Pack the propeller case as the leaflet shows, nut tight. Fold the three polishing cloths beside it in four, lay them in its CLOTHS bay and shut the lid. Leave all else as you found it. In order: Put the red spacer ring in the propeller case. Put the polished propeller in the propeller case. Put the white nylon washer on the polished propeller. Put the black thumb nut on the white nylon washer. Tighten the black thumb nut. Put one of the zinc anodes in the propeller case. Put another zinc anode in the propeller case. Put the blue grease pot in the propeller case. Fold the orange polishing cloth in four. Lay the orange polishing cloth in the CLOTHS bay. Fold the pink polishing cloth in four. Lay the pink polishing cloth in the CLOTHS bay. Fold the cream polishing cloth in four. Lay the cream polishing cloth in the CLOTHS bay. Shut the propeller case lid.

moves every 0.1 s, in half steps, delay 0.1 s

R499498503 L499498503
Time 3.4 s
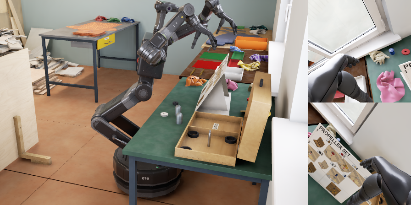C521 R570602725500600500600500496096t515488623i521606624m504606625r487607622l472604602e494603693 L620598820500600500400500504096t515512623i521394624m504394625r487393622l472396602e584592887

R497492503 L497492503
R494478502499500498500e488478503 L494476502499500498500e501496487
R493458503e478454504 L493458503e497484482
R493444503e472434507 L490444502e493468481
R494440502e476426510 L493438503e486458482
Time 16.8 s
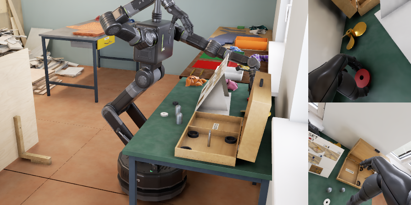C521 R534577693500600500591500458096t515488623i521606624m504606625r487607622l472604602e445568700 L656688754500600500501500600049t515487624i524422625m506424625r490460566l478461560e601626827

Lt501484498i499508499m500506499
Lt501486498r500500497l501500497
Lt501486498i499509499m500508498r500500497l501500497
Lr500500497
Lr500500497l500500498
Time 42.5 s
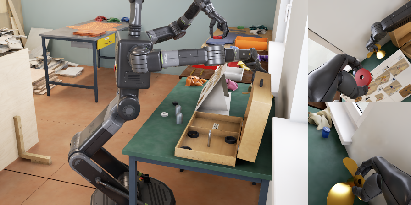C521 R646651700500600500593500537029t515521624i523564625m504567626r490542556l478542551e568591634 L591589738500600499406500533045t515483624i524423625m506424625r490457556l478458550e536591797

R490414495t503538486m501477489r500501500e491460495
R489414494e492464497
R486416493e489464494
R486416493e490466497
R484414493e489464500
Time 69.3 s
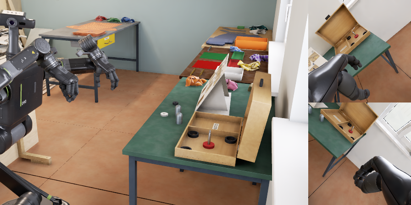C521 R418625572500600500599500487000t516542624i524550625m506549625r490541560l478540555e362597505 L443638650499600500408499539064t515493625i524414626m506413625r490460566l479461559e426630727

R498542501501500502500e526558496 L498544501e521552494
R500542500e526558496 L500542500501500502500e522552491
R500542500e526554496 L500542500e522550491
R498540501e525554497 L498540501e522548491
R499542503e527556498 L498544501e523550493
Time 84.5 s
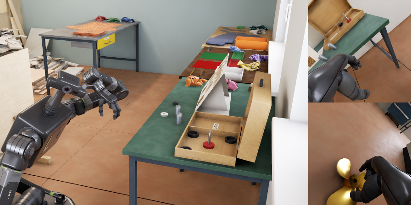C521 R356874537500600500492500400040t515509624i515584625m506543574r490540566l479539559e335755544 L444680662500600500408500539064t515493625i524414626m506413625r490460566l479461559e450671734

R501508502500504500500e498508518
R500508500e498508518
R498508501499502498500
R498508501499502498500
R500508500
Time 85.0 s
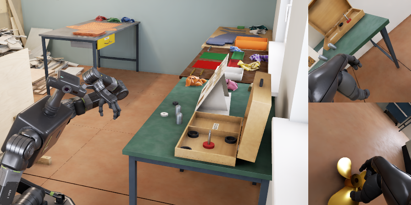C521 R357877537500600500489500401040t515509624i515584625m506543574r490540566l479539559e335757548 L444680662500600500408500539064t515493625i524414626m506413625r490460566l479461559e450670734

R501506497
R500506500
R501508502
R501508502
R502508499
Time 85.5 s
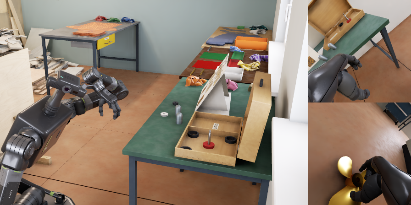C521 R356879537501600500488500401040t515509624i515584625m506543574r490540566l479539559e336758550 L444680662500600500408500539064t515493625i524414626m506413625r490460566l479461559e450671734

R499506498
R500506500
R500506500
R500498500
hold
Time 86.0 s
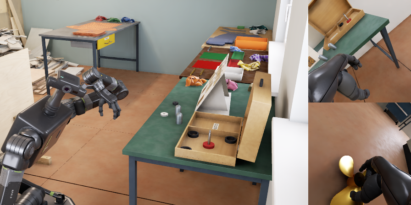C521 R357881537501600500488500401040t515509624i515584625m506543574r490540566l479539559e338759552 L444680662500600500408500539064t515493625i524414626m506413625r490460566l479461559e450670734

hold
hold
hold
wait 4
R501500502501502502500
R501502502
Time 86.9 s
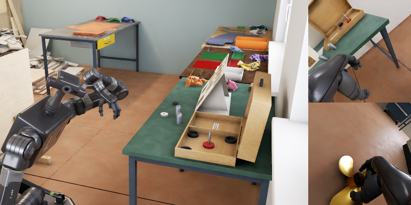C521 R357881537501600500488500401040t515509624i515584625m506543574r490540566l479539559e338759552 L444680662500600500408500539064t515493625i524414626m506413625r490460566l479461559e450670734

hold
R498502501
hold
R500498500
hold
hold
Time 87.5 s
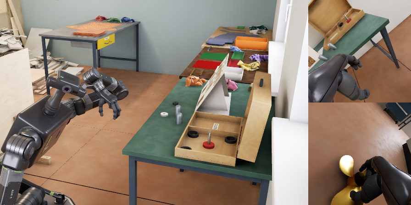C521 R357881537500600501487501401039t515509624i515584625m506543574r490540566l479539559e338759552 L444681662500600500408500539064t515493625i524414626m506413625r490460566l479461559e450671734

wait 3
R497498499498502501500
R497498499498506501500
R497500499500508500500
R497500499500508500500
R498498501499506498500
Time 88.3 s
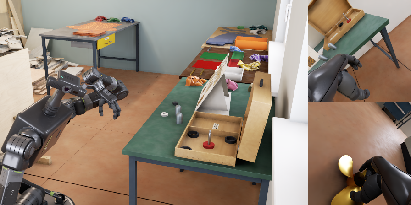C521 R357881537500600500484500401040t515509624i515584625m506543574r490540566l479539559e338759552 L444680662500600500408500539064t515493625i524414626m506413625r490460566l479461559e450670734

Rt499501501
hold
hold
hold
Rt500501499i500495500
hold
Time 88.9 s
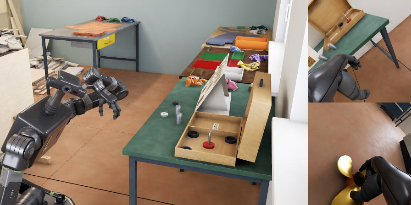C521 R357881537500600500481500402039t515509625i515584625m506543574r490540566l479539559e338759552 L444680662500600500408500539064t515493625i524414626m506413625r490460566l479461559e450670734

Ri500495500
Rt500504500i500495500
Rt500505500i500495500
Ri500495500
Rt500504500i500495500
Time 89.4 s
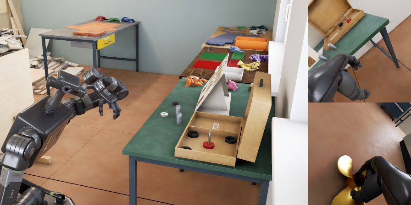C521 R357881537500600500482500402032t515513624i515577626m506543574r490540566l479539559e338759553 L444680662500600500408500539064t515493625i524414626m506413625r490460566l479461559e450670734

Rt500504500i500495500
Rt500504500i500494500
Rt500504500i500494500
Rt500504500i500499500
Rt499505500
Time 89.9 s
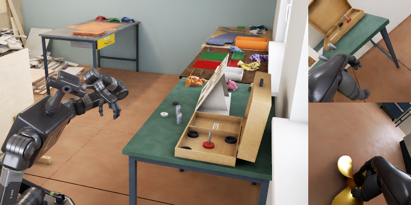C521 R357881537500600500482500402026t516518624i515573626m506543574r490540566l479539559e338759553 L444680662500600500408500539064t515493625i524414626m506413625r490460566l479461559e450670734

hold
Rt499505500
Rt499505500
Rt499505500
Rt499505500
Rt499506499
Rt499506499
Rt499502499i500497499
Rt500514497i501484497m500500499r500500498l500500499
R499500498t501527491i503471491m500500497r500500497l500500497
Rt503538485i505463486
Rt502537485m500500497r500500497
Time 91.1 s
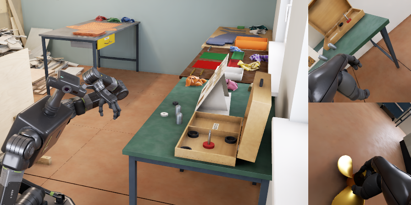C521 R357881537500600500482500402019t517524624i516572626m506543573r490540565l479539558e338759552 L444680662500600500408500539064t515493625i524414626m506413625r490460566l479461559e450671734

Rm500500497r500500497l501501498
Rt502533488i506468488m500500497l501501498
Rt502536486i507464486m500500497r500500497l501501498
Ri506464486m500500497r500500497l500500498
Rt502533488i503467488m500500497l500500498
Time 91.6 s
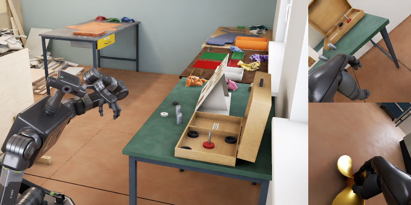C521 R356881537500600500481500402018t516525624i517572626m506543568r491540561l479540555e338759552 L444680662500600500408500539064t515493625i524414626m506413625r490460566l479461559e450671734

Rt503536485i506464486m500500497r500501497l500500498
R500494500t502532488i502467488m501500497l500501498
R503490501500500500500t508535486i494465485m500501498
R498484501t512532488i499467487m500501498r499501499
R502476499500500500500t507537485i506465486m500501499l500501499
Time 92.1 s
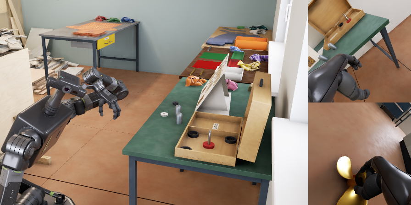C521 R356881537500600500481500402018t514525624i514572625m507544564r491541557l479541552e338759552 L444680661500600500408500539064t515493625i524414626m506413625r490460566l479461559e450671734

R499474498m500501499r499501499
R500470500i504465486r500501499
R499472498i500464485r500502499
R499474498
R500482500
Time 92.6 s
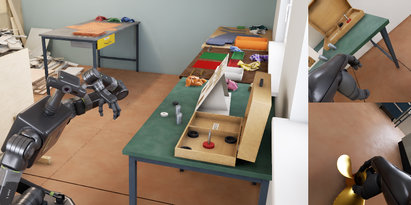C521 R356875537500600500481500402018t516525624i516572626m506545562r490542556l478542551e334756548 L444680661500600500408500539064t515493625i524414626m506413625r490460566l479461559e450670734

R500486500
R500490500
hold
hold
Rt506536485
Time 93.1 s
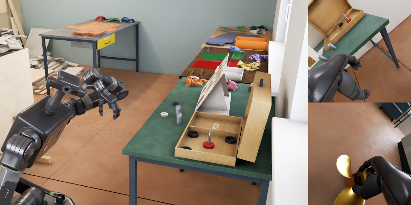C521 R357873537500600500481500402018t516525624i519572626m506545562r490543556l478542551e332755546 L444680661500600500408500539064t515493625i524414626m506413625r490460566l479461559e450670734

hold
hold
hold
R498496501
hold
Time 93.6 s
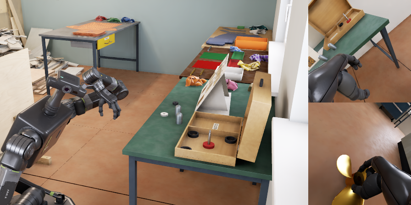C521 R357873537500600500481500402018t518525624i519572626m506545562r490543556l478542551e332755546 L444680661500600500408500539064t515493625i524414626m506413625r490460566l479461559e450670734

hold
hold
R501472497
R502446495500498500500
R505418491500494500500e473454442
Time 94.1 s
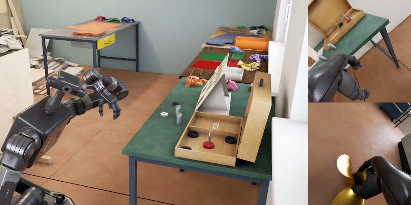C521 R357873537500600500481500402018t518525624i519572626m506545562r490543556l478542551e332754546 L444680661500600500408500539064t515493625i524414626m506413625r490460566l479461559e450671734

R509404490500492500500e474444433
R515396488500490500500e480440433
R520398486500490500500e486442437
R532402483500488500500e496444441
R541404479499486498500e506446444
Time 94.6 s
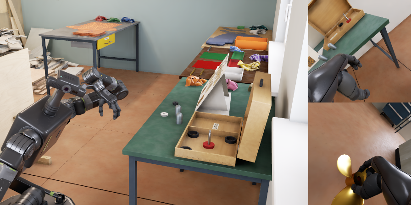C521 R359851534499600500488500401018t518525624i519572626m506545562r490543556l478542551e326741530 L444680661500600500408500539064t515493625i524414626m506413625r490460566l479461559e450670734

R551408478501484497500t505536485e514448447
R552414479502484499500e520450451
R556414478500484500500e523450454
R560412476500482500500e526450457
R561414476500482500500e530450460
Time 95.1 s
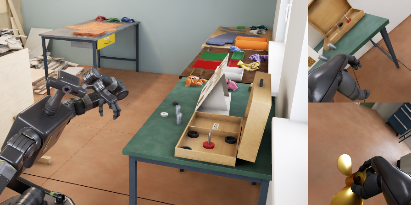C521 R371829529499600500501500400018t520525624i519572626m506545562r490543556l478542551e328727517 L444680661500600500408500539064t515493625i524414626m506413625r490460566l479461559e450670734

R565420479500482500500e530452462
R569422479499480498500e530452467
R572424482499478498500e529456471
R574424481499478498500e529458476
R575424483500478500500e528460478
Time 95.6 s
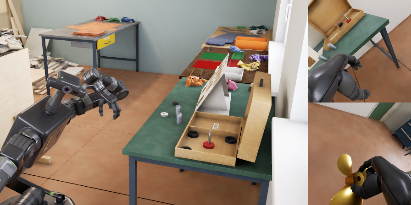C521 R388811523499600500518500402018t520525624i519572626m506545562r490543556l478542551e335715508 L444680661500600500408500539064t515493625i524414626m506413625r490460566l479461559e450670734

R575424483500478500500e527460481
R575426483499478498500e525462482
R575426483501478497500
R574424486502478499500
R569418490500476500500
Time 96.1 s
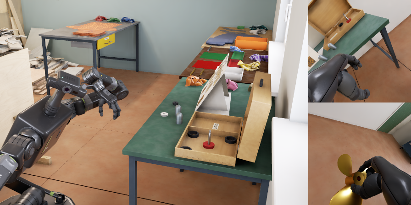C521 R407794519499600500536500407018t520525624i519572626m506545562r490543556l478542551e341706503 L444681661500600500408500539064t515493625i524414626m506413625r490460566l479461559e450671734

R561414495499476498500
R551408504499474498500
R544404508499474498500
R538400515500472500500
R534400516500474500500
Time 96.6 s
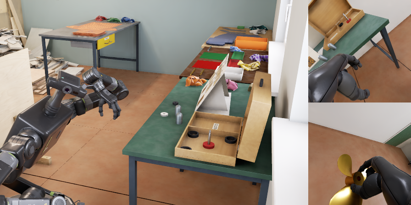C521 R422774518500600500556500417018t521525624i519572626m506545562r490543556l478542551e345695501 L444680661500600500408500539064t515493625i524414626m506413625r490460566l479461559e450670734

R533398519499474498500
R534396521501472497500
R533396519502472499500
R533398519500474500500
R531406518500476500500t501536485
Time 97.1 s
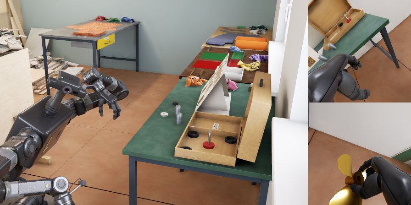C521 R431750522500600500574500432018t521525624i519572626m506545562r490543556l478542551e345683500 L444680661500600500408500539064t515493625i524414626m506413625r490460566l479461559e450670734

R526416516500478500500
R520432512500482500500
R514448509501486497500
R507468506
hold
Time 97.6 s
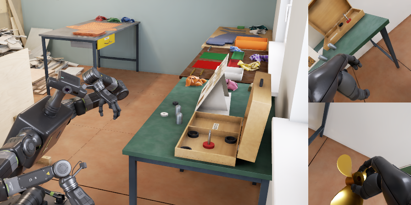C521 R437732526499600500584501446018t519525624i519572626m506545562r490543556l478542551e347689500 L444680661500600500408500539064t515493625i524414626m506413625r490460566l479461559e450670734

R499492503500500500500
R498494501
hold
R496488500 L497494503
R496480501e503500501 L495486504e493490503
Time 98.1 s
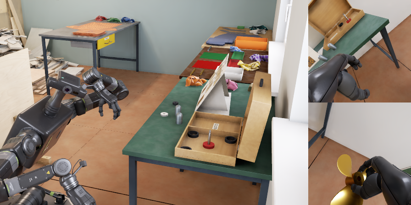C521 R437731526500600500585500447018t519525624i519572626m506545562r490543556l478542551e347690500 L444680661500600500408500539064t515493625i524414626m506413625r490460566l479461559e450670734

R496468501499500498500e503502503 L494476502499500498500e488480507
R496456501e502500506 L494464502e482470509
R496454501499500498500e503498507 L494460502499500498500e478466511
R498446501e504492509 L497450503e474456510
R496440501e506488510 L495444504e475454508
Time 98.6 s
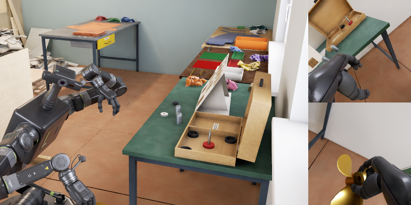C521 R437724526501600500585499447018t519525624i519572626m506545562r490543556l478542551e347688501 L443674661501600499408501539064t515493625i524414626m506413625r490460566l479461559e447664735

R496438501e504482511 L497442503e476454505
R498440501499500498500e503476514 L498446501499500498500e475454508
R499444503e503472514 L498450501e474454510
R499444503e503468512 L499452503e474454510
R499448503e503468512 L499456503e476458510
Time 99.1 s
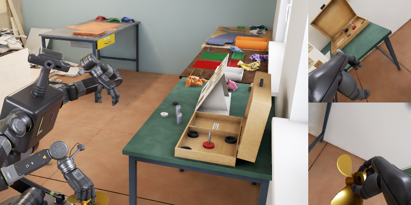C521 R437712526501600500585499447018t519525624i519572626m506545562r490543556l478542551e346682504 L443661661502600499408502539064t515493625i524414626m506413625r490460566l479461559e440651737

R498450501e501468513 L499456503e477460507
R499448503e501466513 L499452503e479458506
R498446501e501462513 L497452503e479458506
R497452503e500464511 L497458503e479460506
R499454503e500466511 L499460503e481462505
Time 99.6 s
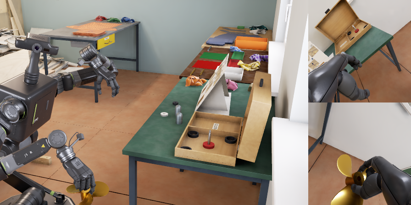C521 R437699526502600500585498447018t519525624i519572626m506545562r490543556l478542551e346673506 L443649662502600499408502539064t515493625i524414626m506413625r490460566l479461559e434640739

R499452503e500466511 L501458502e482462503
R500452500e500464511 L499458503e482460503
R499454503e500464511 L499458503e482460503
R499454503e500464511 L499458503e482462503
R499450503500500500500e500462511 L499456503500500500500e484460502
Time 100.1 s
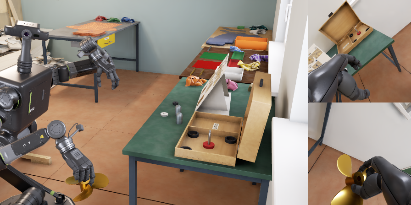C521 R437690526501600500585499447018t519525624i519572626m506545562r490543556l478542551e345664509 L443639662502600499408502539064t515493625i524414626m506413625r490460566l479461559e430630740

R498450501e500460511 L499458503e484458502
R497450503e502460510 L499456503e484460502
R497454503e500462511 L499460503e486462501
R499450503e502460510 L499456503e487460499
R499452503500500500500e502462510 L499458503e487462499
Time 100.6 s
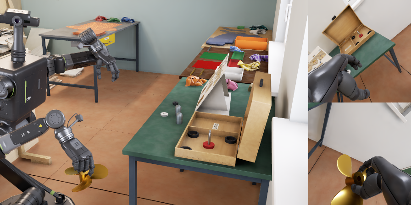C521 R437679526501600500585499447018t519525624i519572626m506545562r490543556l478542551e345655512 L443629661502600499408502539064t515493625i524414626m506413625r490460566l479461559e426620740

R499452503e502462510 L499458503e487462501
R499454503e502462510 L499460503500500500500e489464500
R499454503e502462510 L499460503e490464497
R499452503500500500500e502462510 L499458503499500503500e490464497
R498454501e503464512 L499458503e490464497
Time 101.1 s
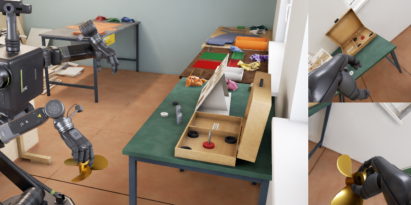C521 R437669526501600500585499447018t519525624i519572626m506545562r490543556l478542551e345646514 L443619661501600500408501539064t515493625i524414626m506413625r490460566l479461559e423610740

R499458503e500464511 L501464502e491468499
R499468503t504536485i502464485e500470511 L501474502e491476499
R499476503500500500500e501484508 L500484504e495488498
R499486503 Le499498496
Ri506465486
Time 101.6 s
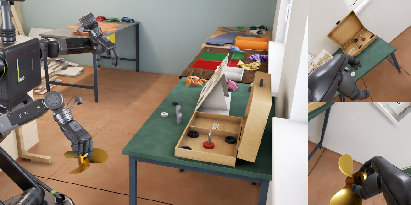C521 R437662526500600500585500447018t521525624i515572625m506545562r490543556l478542551e344638517 L444611661500600499408500539064t515493625i524414626m506413625r490460566l479461559e421603740

Rt499536486
hold
hold
R509490522500496500500
R522490545498492501500t498535486 L499496503
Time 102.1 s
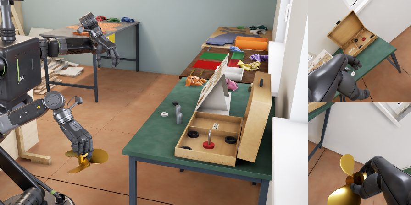C521 R437662526500600500585500447018t522525624i514572625m506545562r490543556l478542551e344639517 L444611661500600499408500539064t515493625i524414626m506413625r490460566l479461559e421604739

R539488571500486500500
R546488585500482500500
R552488593500480500500
R550488594499480498500
R552486593499482498500t499535486
